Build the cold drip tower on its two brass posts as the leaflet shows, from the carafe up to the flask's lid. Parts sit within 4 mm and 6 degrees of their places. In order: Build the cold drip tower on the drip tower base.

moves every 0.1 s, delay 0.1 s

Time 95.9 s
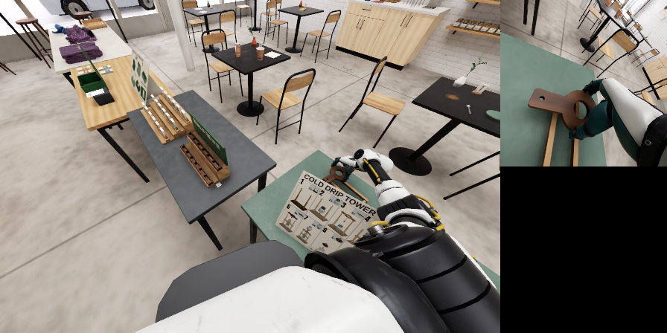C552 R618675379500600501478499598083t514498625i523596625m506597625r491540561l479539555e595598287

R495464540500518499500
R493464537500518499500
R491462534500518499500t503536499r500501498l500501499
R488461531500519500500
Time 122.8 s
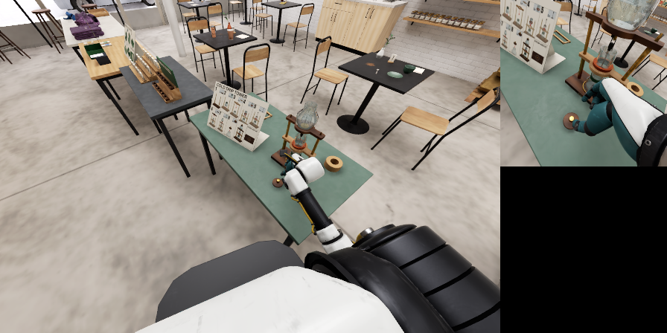C552 R541656366463591516540500592028t515517625i516576626m506544574r490540566l479539560e569626259

R494543510500488500500
R496533507501492499500
R498524504501495499500
R499512501
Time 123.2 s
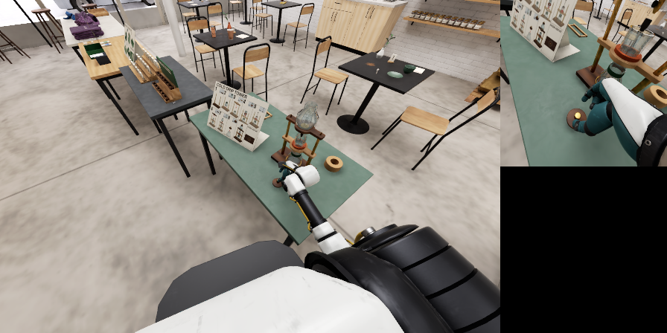C552 R539671369461592510526500597028t515517625i516576626m506544574r490540566l479539560e566627261

hold
hold
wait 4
R499498501
hold
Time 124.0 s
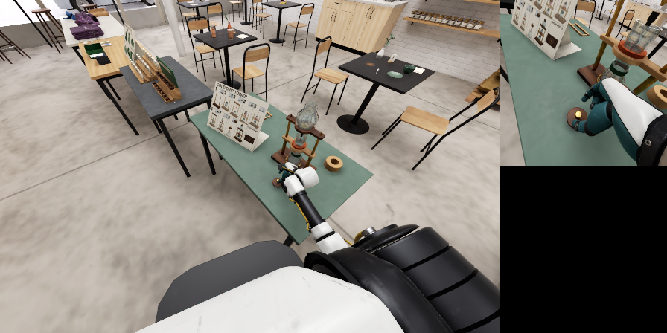C552 R539674369461592510524500597028t515517625i516576626m506544574r490540566l479539560e565627261

hold
hold
R499510500t500506500i500495500
R500521499
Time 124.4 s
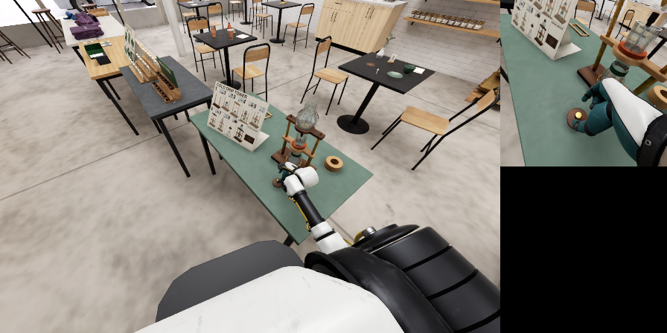C552 R539674370461592510524499597028t515517625i516576626m506544574r490540566l479539560e565627261

R500526499i500495500
R499520500t500507499i500492499m500500499l500500499
R499512500t500501500i500499500m501500500l500501500
Ri499500500
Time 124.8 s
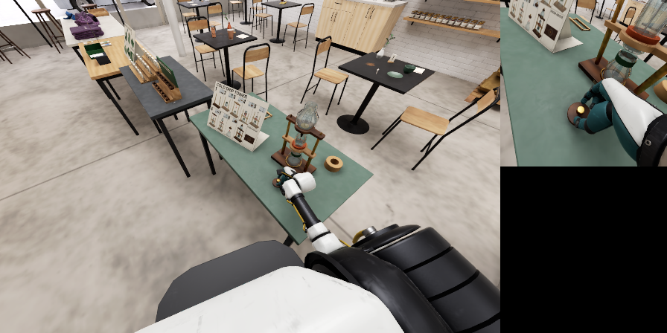C552 R539684370461592510524500597016t515525624i516569625m506544574r490540566l479539559e562628262

Rm500500501
hold
Rl500499500
Rt500506500i500494500
hold
Rt500506500i500494500
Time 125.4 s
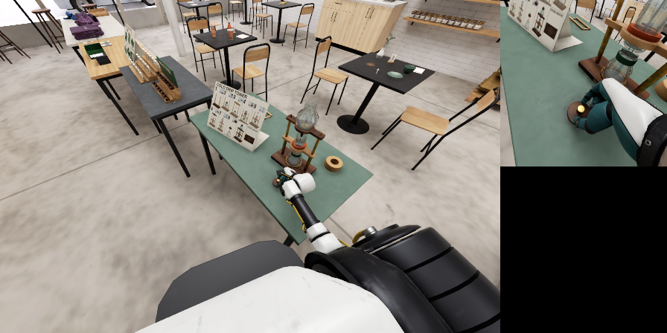C552 R539685370461592510524500597017t515524625i515570626m506544574r490540566l478539560e562628262

Rt500505500i501494500
Rt500505500i501494500
Rt500505500i501494500
Rt500503499i500497499
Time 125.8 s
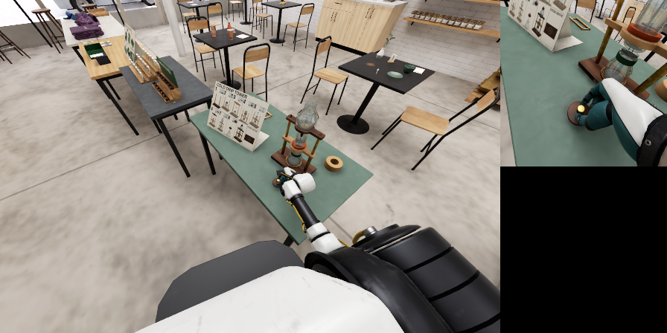C552 R539685370461592510524500597007t515531625i516562626m506544574r490540566l478539560e562628262

Rt500507497i500492497m500500498r500500499l501501499
Rt501512496i502488496m500500497r500500497l501501497
Rt501514496i502487496
R499491500i502487496m500500497r500500497l501500497
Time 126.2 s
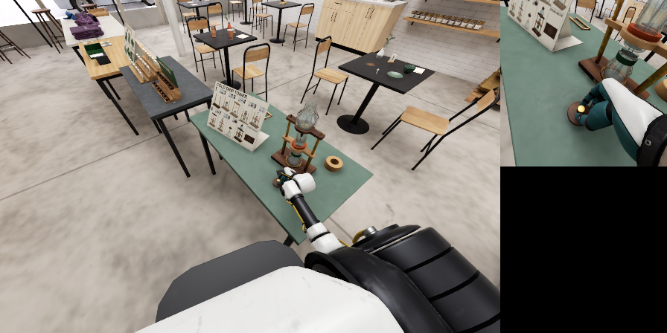C552 R539685370461592510524500597005t515532624i516560625m506544573r490540565l479539559e562628262

R499479499m500500497r500500497l501500498
R500464500t502513496m500500497l500500498
R501452502500501500500m500500497r500500497l500500498
R502444504
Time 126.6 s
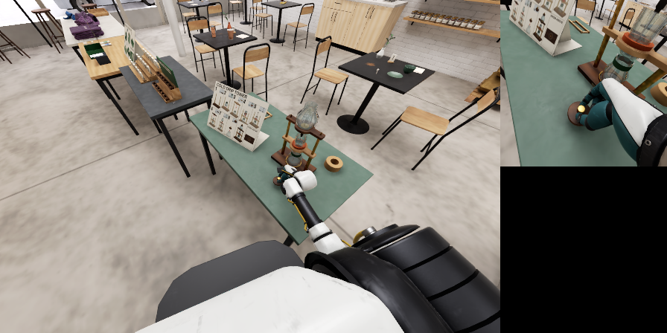C552 R539678370461592510524499597004t514533624i516560626m506544570r490540561l479540555e564627261

R502441505500502500500m500500497r500501497l500501498
R500441506500502500500
R499440507500503500500m500500497l500501498
R498441508499503500500m500500497r499501498l500501498
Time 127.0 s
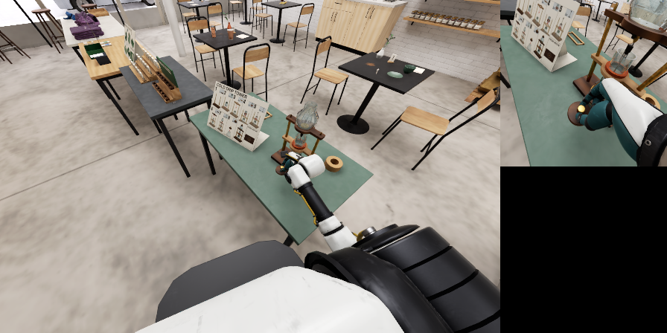C552 R540655372462592512527499596004t514533624i515560626m506544566r490541558l479540553e571624265

R497441509500503500500
R497442509500503500500
R499442510500504500500t503513496m500501499r500502499
R502442511500505500500
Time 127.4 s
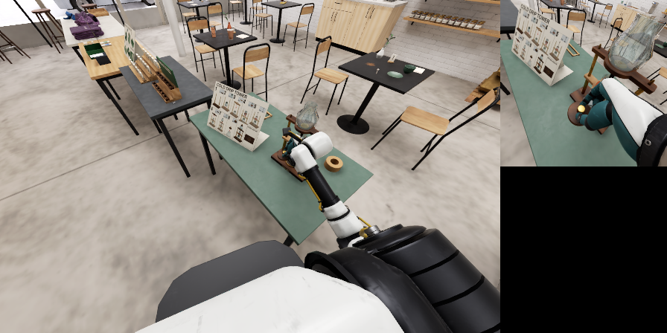C552 R540632375462592513531499595004t514533624i515560626m506544564r490541556l478541551e575620275

R505442511500507500500
R510444512499508500500
R514445514500509500500
R519447518500511500500
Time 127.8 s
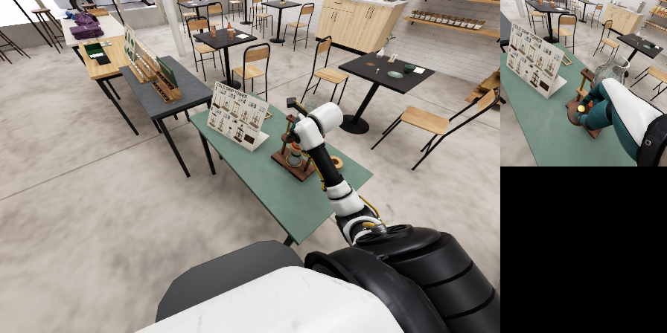C552 R541612379463591516538499592005t515533624i515560626m507545563r490543556l478541551e575613289

R522450520500512500500
R525454524500512500500
R528459528500513499500
R529466530500513499500
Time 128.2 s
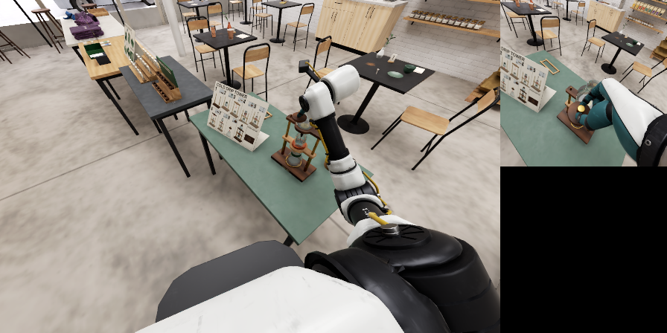C552 R551590388466591522554500584005t515533624i515560626m507545563r490543556l478541551e574603303

R527477530500512499500
R522489525501510500500
R515502518501508500500
R508507509
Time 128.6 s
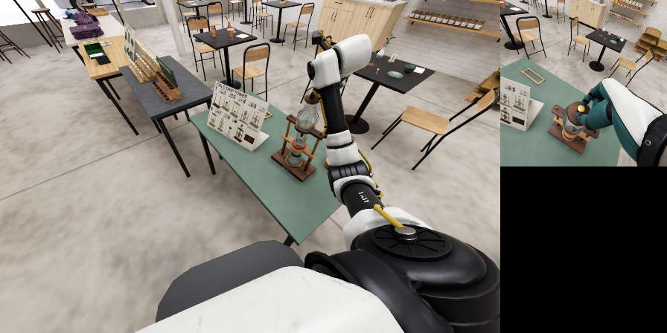C552 R562580400470592527566500575005t515533624i515560626m507545563r490543556l478541551e568594313

R503505502
R500500499
hold
hold
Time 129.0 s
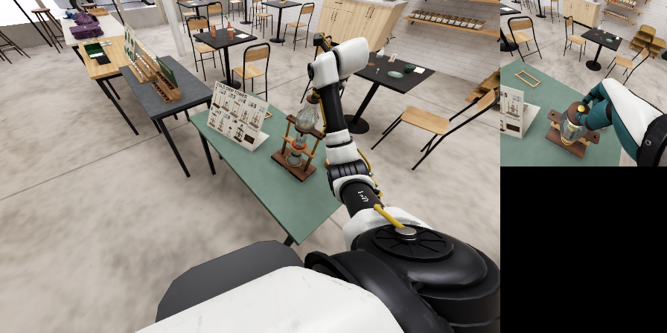C552 R565583403471591528569500572005t515533624i515560626m507545563r490543556l478541551e568595313

hold
hold
R499498498
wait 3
R499499498500500499500
R498501498501500499500
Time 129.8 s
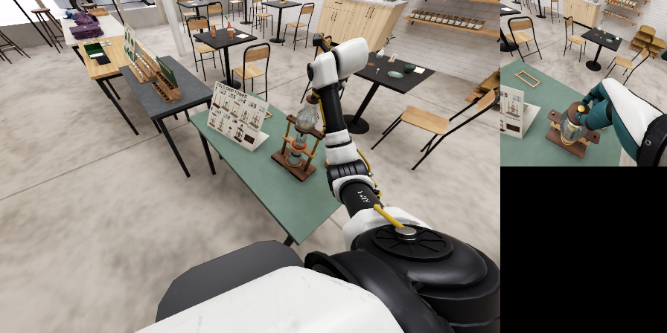C552 R565583403471591528569500572005t515533624i515560626m507545563r490543556l478541551e567595313

R498503498501500499500
R499503498
R499503498
R499504498
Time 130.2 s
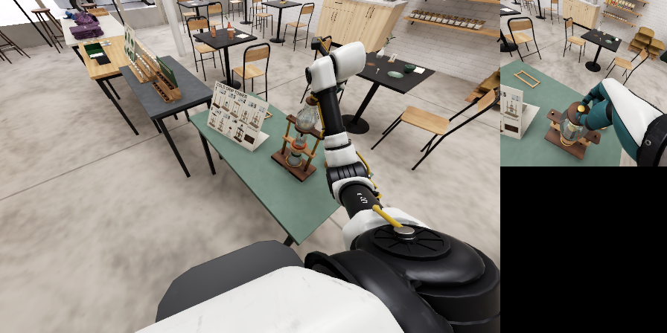C552 R565585403472592529569498572005t515533624i515560626m507545563r490543556l478541551e567596312

R499505498
R499504499
R499503499
R499503499
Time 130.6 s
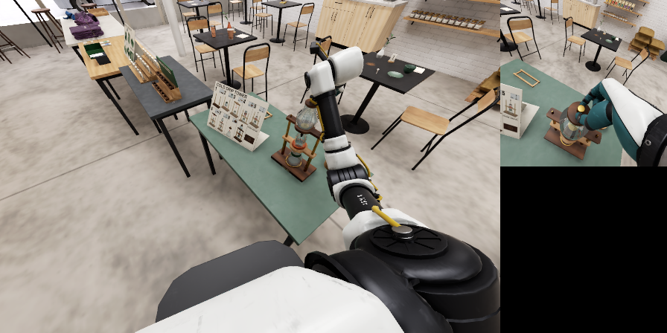C552 R564587403472592529569498572005t515533624i515560626m507545563r490543556l478541551e568597311

R499502498
hold
hold
Rt501510497i502489496
Rt500504499i500496499
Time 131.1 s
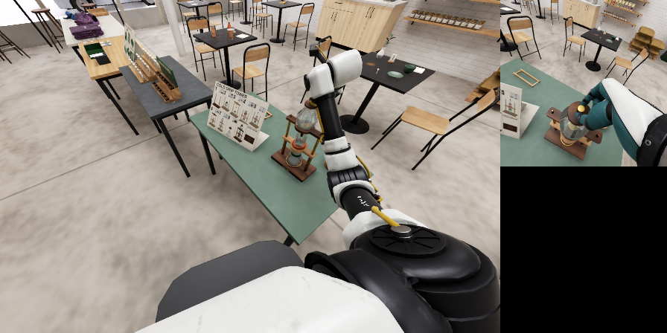C552 R564588403472592529569498572006t515532624i515561626m507545563r490543556l478541551e568598310

Rt500499500i500501500
Rt500497500i499503500
Rt500495500i499505500
Rt500489500i500511500m500500503r500499502l501498502
Rt500492500i500509500m500499506r500498506l501498506
Ri500505500m500499504r500498504
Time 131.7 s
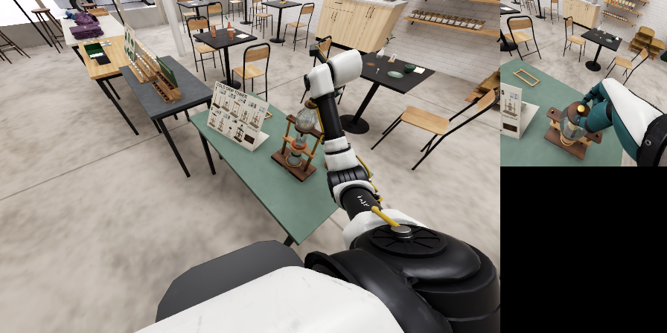C552 R564588403472592529569498572018t515524625i515569626m507545564r490542557l479540552e568598310

Rm500499507r500497504l500499503
Rr500498503l500500502
Rm500500505r500499503l500500502
R499490498t500501500r500500502
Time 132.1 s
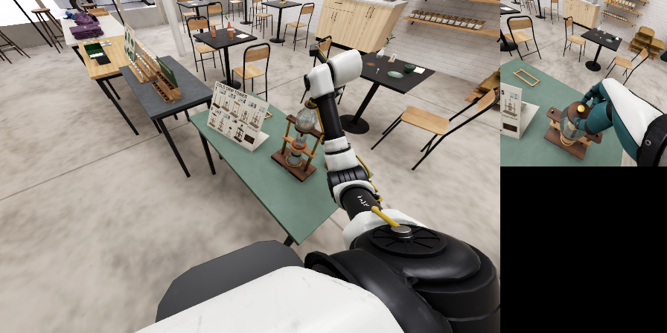C552 R564588403472592529569498572021t515522624i515572626m507544572r490539563l479539557e568598310

R499481498m500500502r500500502l500500502
R499477498r500500502
R499480499
R499487499r500501501
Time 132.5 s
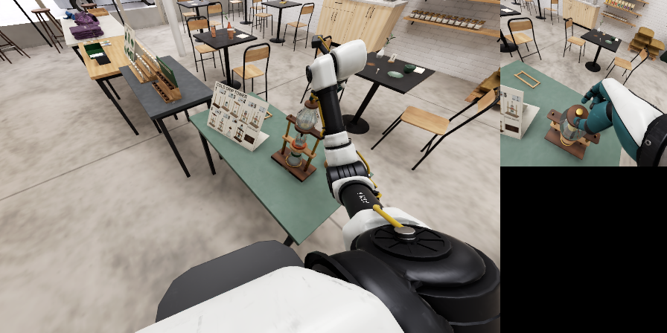C552 R564583403472592529569498572020t515522624i515572626m507544574r490539565l478539559e567596313

hold
hold
R510499499t500496500i500504500
R521500500t500484500i500515500
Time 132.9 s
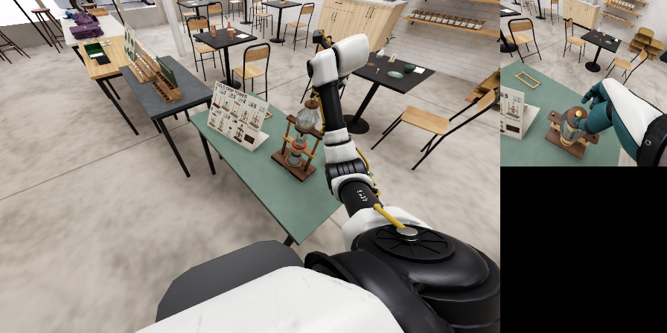C552 R565581403472592529569498572020t515522624i515572626m507544574r490540566l478539559e567594314

R534502501t500472500i500527500
R541503502t500472499i500526499
R545504503t500479498i500519497
R544505503t500490498
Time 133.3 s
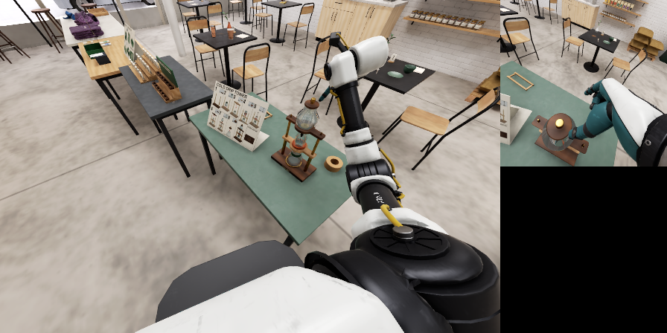C552 R579582404472592529569498572063t515494624i515600625m507544574r490540566l478539559e579591310

R544507503
R544507503
R540507502
R536505502
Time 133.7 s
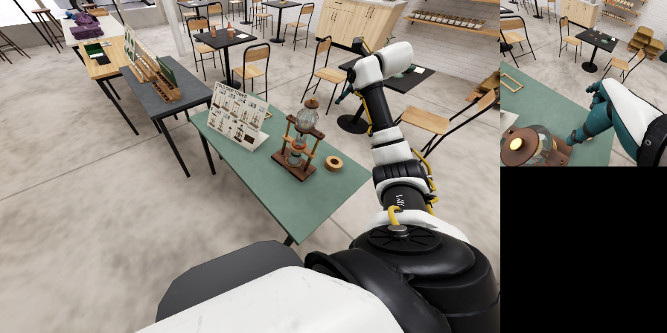C552 R597586406472592529569499572072t515488623i515606624m507544574r490540566l478539559e591585304

R527503501
R520501501
R510500500
hold
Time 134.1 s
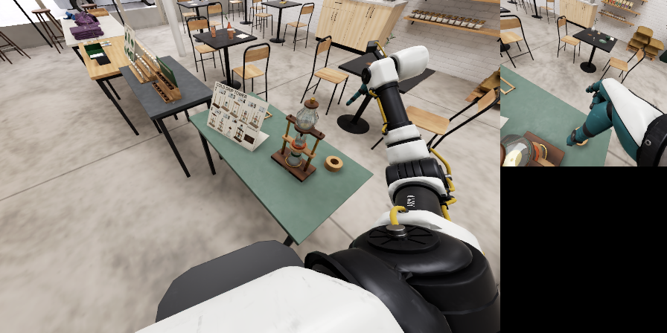C552 R607588407472592529569499572072t515488623i515606624m507544574r490540566l478539559e596580302

hold
hold
hold
hold
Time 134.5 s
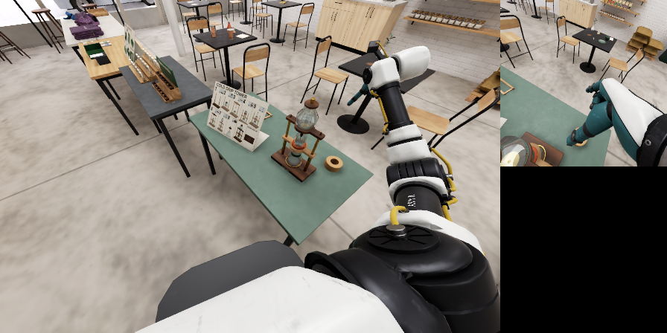C552 R608588407472592529569498572072t515488623i515606624m507544574r490540566l478539559e597580301

hold
hold
hold
hold
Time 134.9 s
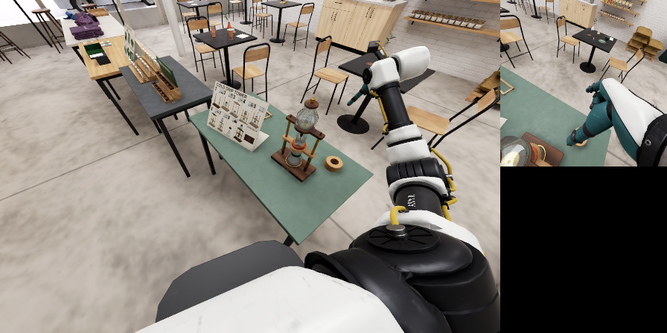C552 R608588407472592529569498572072t515488623i515606624m507544574r490540566l478539559e597580301

done
